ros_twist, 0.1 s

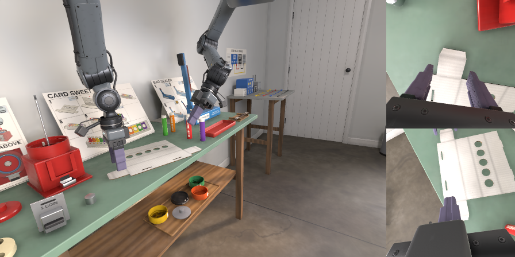R 209 74 978, 40 50 -77, 78 -63 0, 0. L 399 290 891, 0 0 -100, 78 -63 0, 63. Base. Camera -29 788 1176, 30 -91 -29, -95 -29 -6

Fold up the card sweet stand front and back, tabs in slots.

right_twist: {linear: {x: 0.000, y: 0.000, z: 0.000}, angular: {x: 0.00, y: 0.00, z: 0.00}}
right_gripper: {position: 0.000}
left_twist: {linear: {x: 0.016, y: -0.100, z: 0.041}, angular: {x: 0.00, y: 0.00, z: 0.00}}
left_gripper: {position: 0.023}
cmd_vel: {linear: {x: 0.000, y: 0.000}, angular: {z: 0.00}}
